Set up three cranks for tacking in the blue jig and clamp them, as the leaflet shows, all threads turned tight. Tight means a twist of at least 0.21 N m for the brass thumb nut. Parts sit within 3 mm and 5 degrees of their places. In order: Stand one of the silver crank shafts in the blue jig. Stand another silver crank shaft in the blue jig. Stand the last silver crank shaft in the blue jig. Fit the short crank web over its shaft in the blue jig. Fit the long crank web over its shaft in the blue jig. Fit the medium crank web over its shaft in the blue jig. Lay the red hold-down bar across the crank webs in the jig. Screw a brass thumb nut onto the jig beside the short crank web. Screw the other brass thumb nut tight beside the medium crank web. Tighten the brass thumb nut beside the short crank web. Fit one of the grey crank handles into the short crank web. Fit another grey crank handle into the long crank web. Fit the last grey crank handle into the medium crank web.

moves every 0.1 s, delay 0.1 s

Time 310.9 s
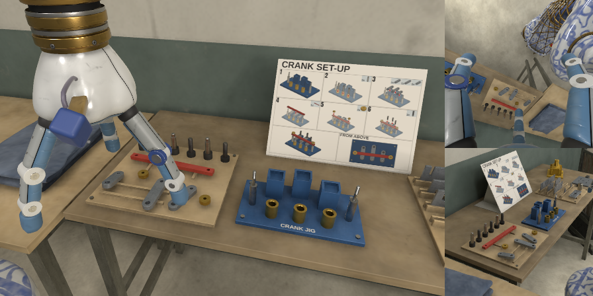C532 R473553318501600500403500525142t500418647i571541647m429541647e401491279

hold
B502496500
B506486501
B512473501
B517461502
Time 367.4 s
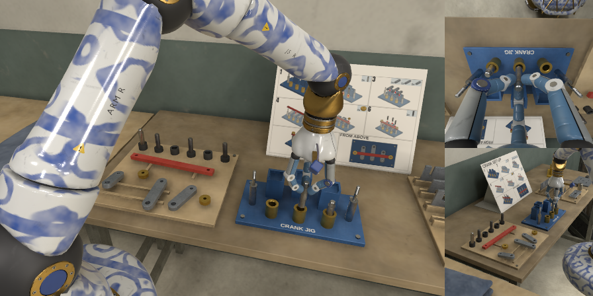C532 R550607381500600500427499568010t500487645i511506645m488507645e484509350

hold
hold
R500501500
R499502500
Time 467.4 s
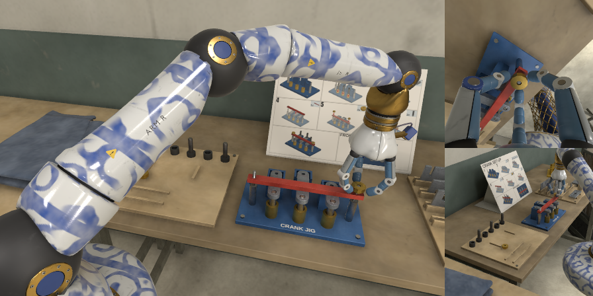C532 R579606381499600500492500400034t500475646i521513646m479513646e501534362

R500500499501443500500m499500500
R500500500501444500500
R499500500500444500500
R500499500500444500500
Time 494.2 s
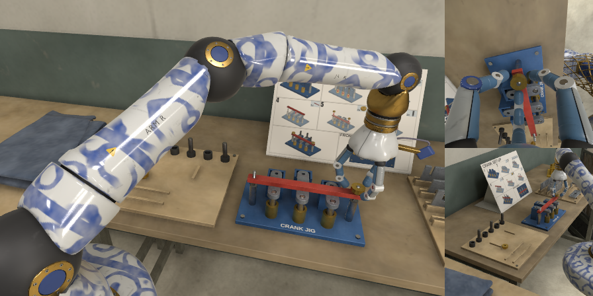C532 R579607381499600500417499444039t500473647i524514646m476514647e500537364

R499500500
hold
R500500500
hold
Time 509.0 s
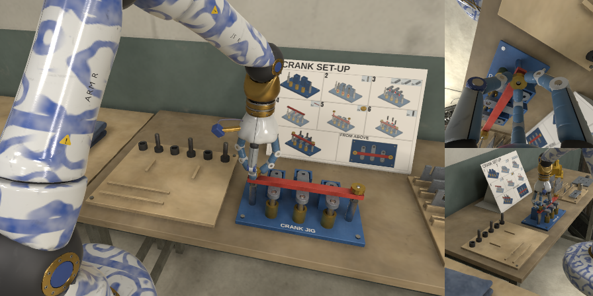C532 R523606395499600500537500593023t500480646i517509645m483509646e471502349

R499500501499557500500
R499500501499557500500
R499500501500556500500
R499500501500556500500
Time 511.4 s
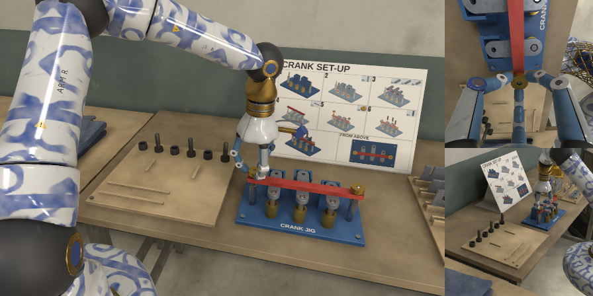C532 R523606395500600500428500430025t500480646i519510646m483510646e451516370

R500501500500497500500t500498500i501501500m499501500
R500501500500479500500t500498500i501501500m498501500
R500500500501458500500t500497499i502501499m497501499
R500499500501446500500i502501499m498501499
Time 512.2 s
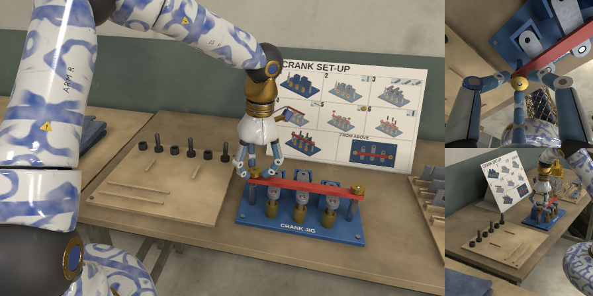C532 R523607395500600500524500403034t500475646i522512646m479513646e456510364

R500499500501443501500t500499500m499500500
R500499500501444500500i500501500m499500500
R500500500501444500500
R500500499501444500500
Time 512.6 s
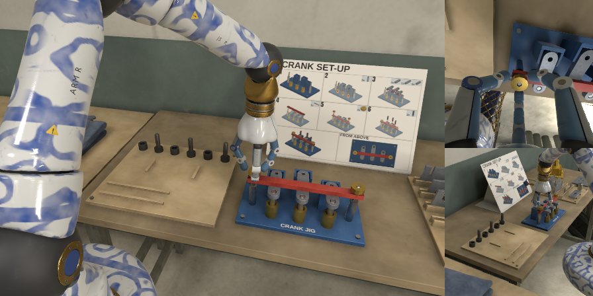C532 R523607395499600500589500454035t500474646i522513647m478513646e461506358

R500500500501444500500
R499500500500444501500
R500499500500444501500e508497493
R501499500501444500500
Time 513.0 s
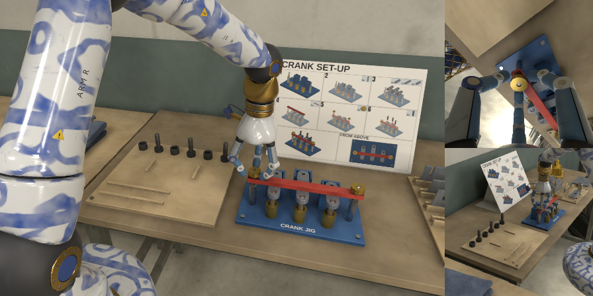C532 R523607395499600500594501534035t500474647i522513647m478513646e466504353

R500500500501444500500
R500500500501443500500
R500500500501443501500
R500500500500444501500
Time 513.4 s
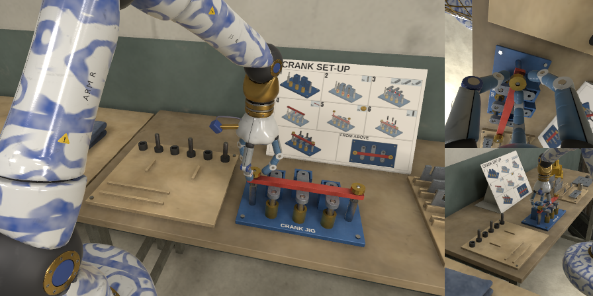C532 R523607395499600500537500593035t500474647i522513647m478513646e470502350

R500500500500444500500
R500500500501444500500
R500499500501444500500
R500499500501444500500
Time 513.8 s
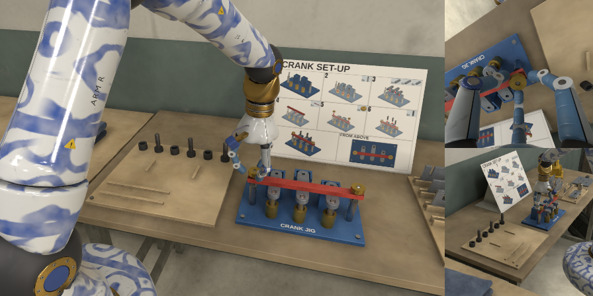C532 R523607395499600500456500590035t500474647i522513647m478513646e474502346

R500500500501444500500
R500500500500444500500
R500500500500443500500
R500500500500443500500
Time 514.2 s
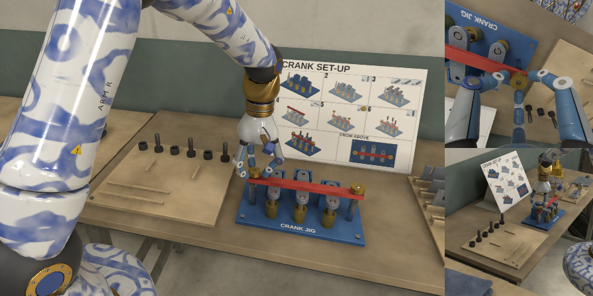C532 R523607395500600500404500527035t500474647i522513647m478513646e477501343

R500500499501444501500e506500495
R500500500501444501500
R500500500501446500500
R500499500500465500500
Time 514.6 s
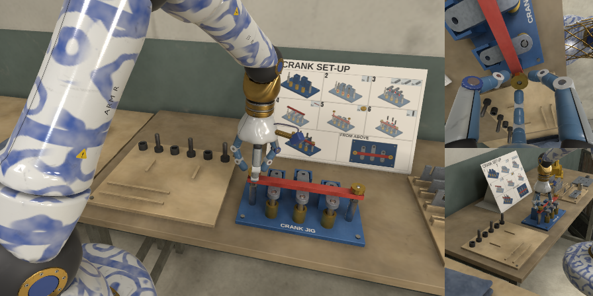C532 R523607395499600500415499447035t500474647i522513647m478513646e481502340

R500499500500487500500
R500500500
R500500500500500500500
hold
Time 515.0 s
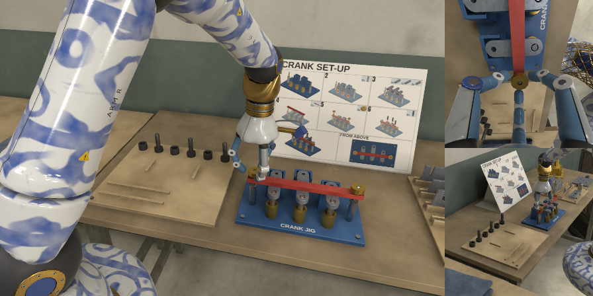C532 R523607395499600500429499430035t500474647i522513647m478513646e482502339

R500500500
hold
hold
hold
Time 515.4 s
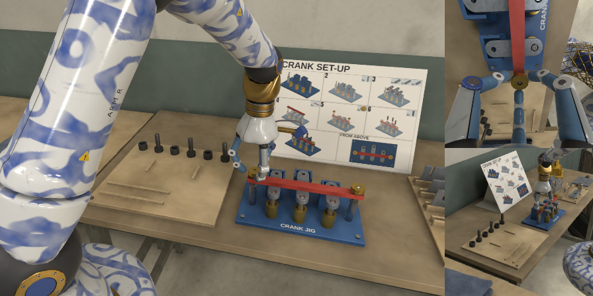C532 R523607395499600500429499430035t500474647i522513647m478513646e482502339

hold
Rt500503500i497498500m502499500
R501499499t500505500i496497500m504498500
Rt500505500i496497500
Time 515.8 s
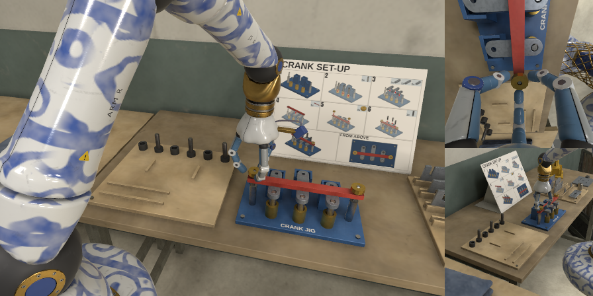C532 R523607395499600500429499430033t500476647i521512647m478512646e482502339

Rt500505500i496497500m504498500
R500500500500501500500t500501500i499499500m501499500
R500500500500505500500t500505498i493496497m506496497
R500500500500524500500t500509496i487492493m512493494
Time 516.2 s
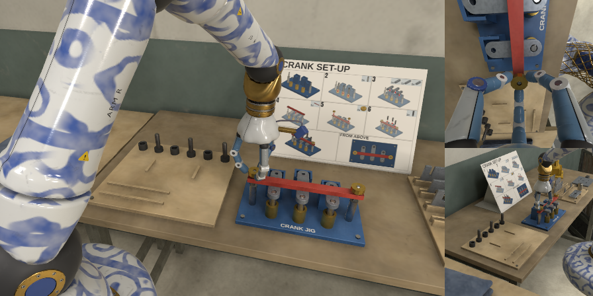C532 R523606395499600500428499431027t500479647i519511647m481511647e482502339

R500500500500544500500t500511494i484491491m514491492
R500499500500554500500t500512494i484491491m515491492
R500499500499556500500t500513494i482491490m516490491
R500499500499556500500
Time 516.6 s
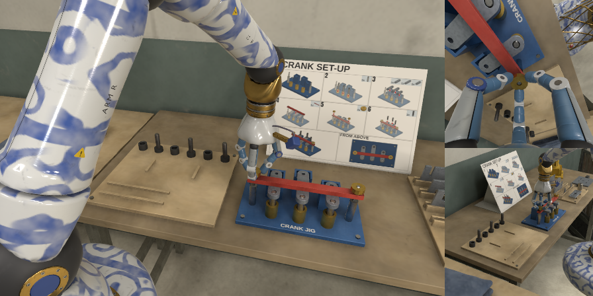C532 R523607395499600500401499488024t500481646i518510646m483511646e480501341

R500499500499556499500t500513494
R500499500499557499500i481491490
R500499501499557500500
R500499501500556500500
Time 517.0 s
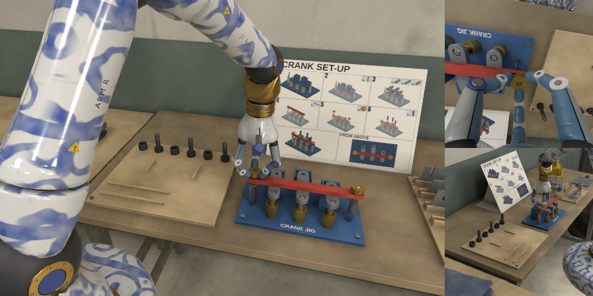C532 R523607395499600500425500566023t500481646i518510646m483510645e476501344

R500499501500556500500
R500499500499556500500
R500499501499557500500
R500499501499557500500
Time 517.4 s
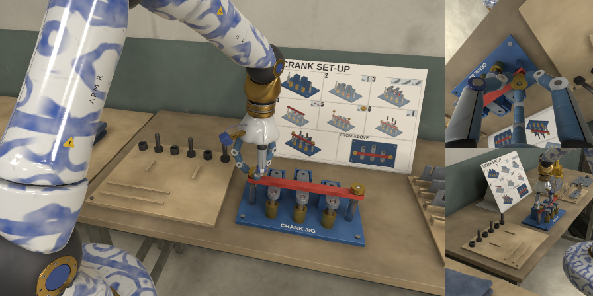C532 R523607395499600500498500600023t500481646i518509646m483510645e473502347

R500499500499556500500e489503511
R500499500499556499500
R500499500499556499500
R500499500500557500500
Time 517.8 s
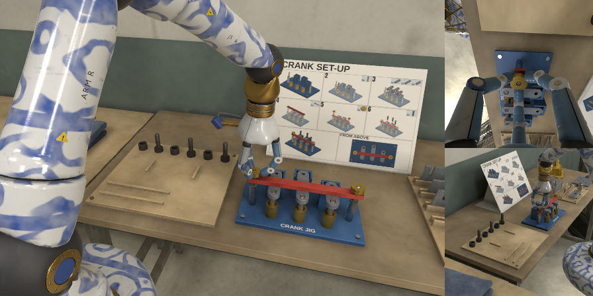C532 R523607395499600500573501568023t500480646i517509646m483510645e468503351

R500499500500557500500
R500499500499556500500
R500499501499556500500i482492490m515490491
R500499500499556500500
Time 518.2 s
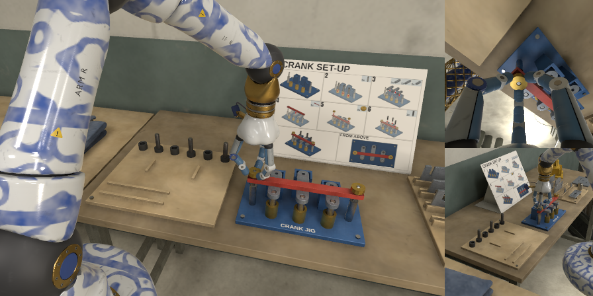C532 R523607395499600500600501491023t500480646i517509646m483510645e465504355

R500499500499556499500
R500499500499557499500e487508514
R500499500499557500500
R500499500499556500500
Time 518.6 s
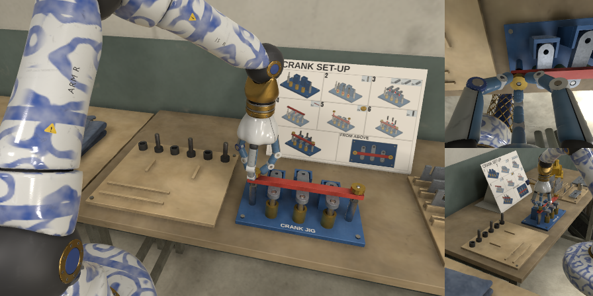C532 R523607395499600500560500420023t500481646i517510646m482510646e460507360

R500499500499556500500
R500499500499557499500
R500499500499557499500
R500499500500556500500
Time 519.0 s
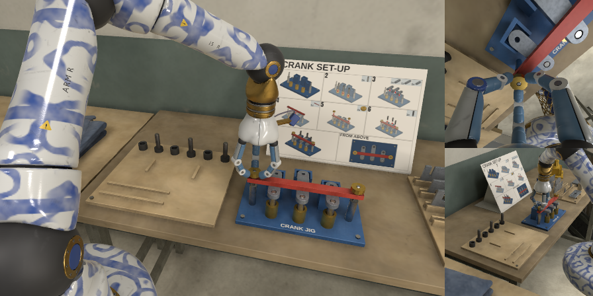C532 R523607395499600500480500402023t500481646i517510646m482510646e455511366

R500499500500552500500
R500499500499533500500e492510511
R500499501499512500500
Rt500511495i486492493m514492493
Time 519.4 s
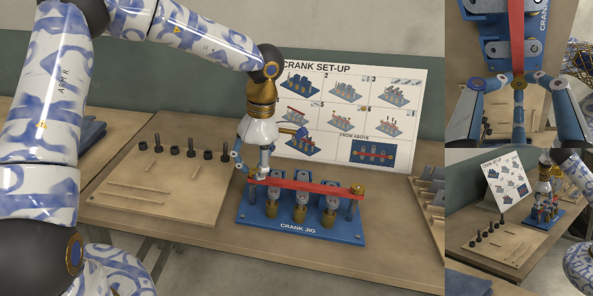C532 R523607395499600500428499430023t500481646i517510646m482510646e451516371

R500499500t500512494i484490491m515490492
Rt500513494i482490490m516490491
Rt500509496i487493494m512493495
Rt500503499i496498499m503498499
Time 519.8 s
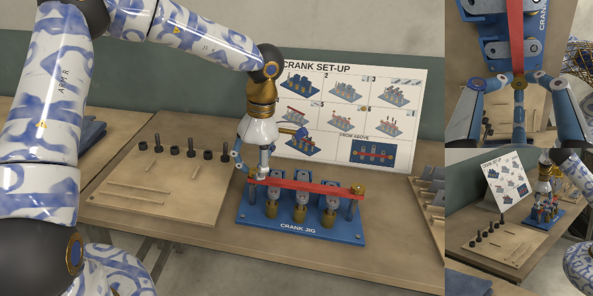C532 R523607395499600500428499431023t500481646i517510646m482510646e451516371

Rt500499500i501500500m499500500
Rt500499500i501501500m499500500
R500500500500495500500t500498499i501501499m499501499
R500500500501475500500t500498500i502501500m498501500
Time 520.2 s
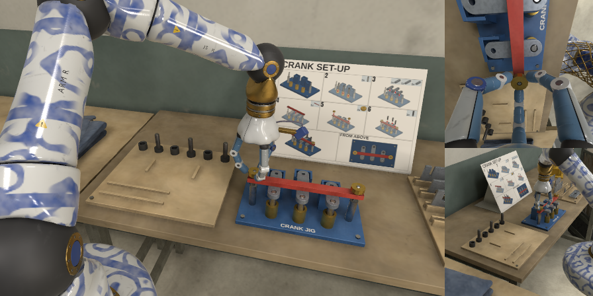C532 R523607395499600500429499430028t500479646i519512647m481511646e451516371

R500500500501454500500t500497500i502501500m498501500
R500499499501445500500t500498500
R500499500501444500500
R499500500501444500500t500498500i501500500
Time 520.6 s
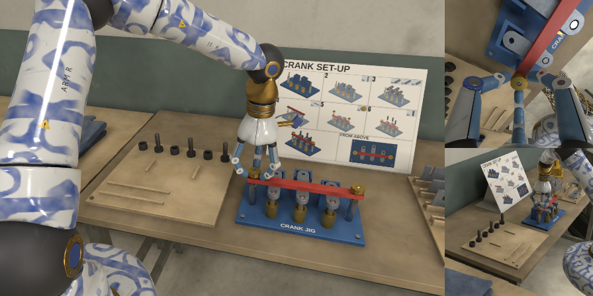C532 R523607395499600500486500401032t500476646i521513647m479512646e454512367

R500500500501444500500t500498501i501500500m499500500
R500499500500444500500i501500500
R500499500500443500500
R500500500501443500500m499501500
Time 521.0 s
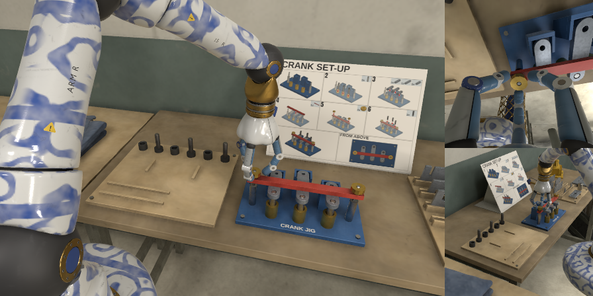C532 R523607395499600500564500424035t500474647i522513647m478512646e459507361

R500500500501444501500e509495489
R500500500501444501500
R500499500501444500500
R501499499501444500500
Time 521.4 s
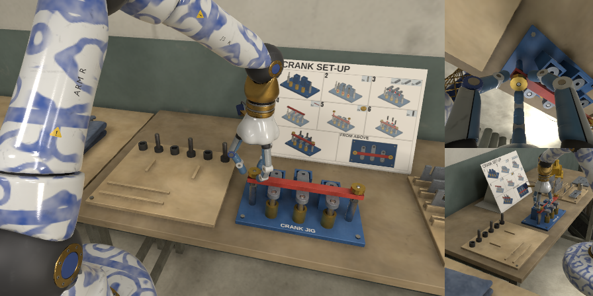C532 R523607395499600500600501497035t500474647i522513647m478513646e464505356

R500500500501444500500
R500500500501444500500
R500500500500444500500
R500499500500444500500
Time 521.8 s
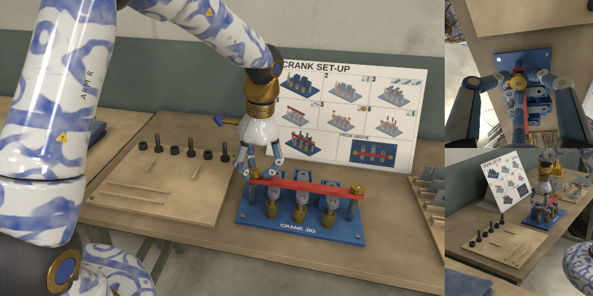C532 R523607395500600500569500572035t500474647i522513647m477513646e468503351

R500500500500444501500
R500500500501444501500
R500500500501444500500
R500500500501443500500
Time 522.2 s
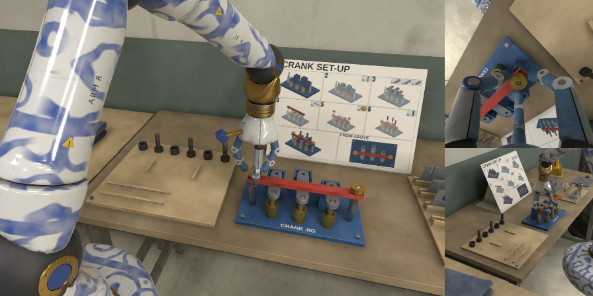C532 R523607395499600500493500600035t500474647i522513647m477513646e472502348

R500499500500443500500
R500499500500444500500
R500500500501444500500e505499495
R500500500501444501500
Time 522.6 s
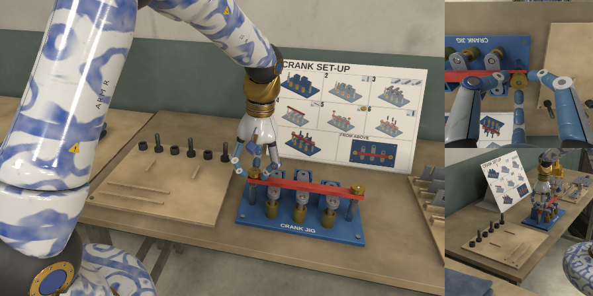C532 R523607395499600500421500561035t500474647i522513647m477513646e476502344

R500500500500444500500
R500500500500444500500
R500500499501444500500
R500500500501444501500
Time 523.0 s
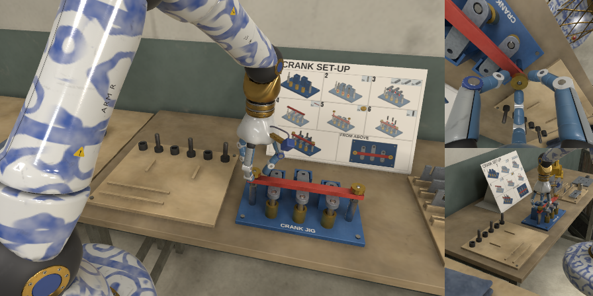C532 R523607395499600500402499482035t500474647i522513647m477513646e479502342

R500499500501449500500
R500500500500469500500
R500500500500489500500
hold
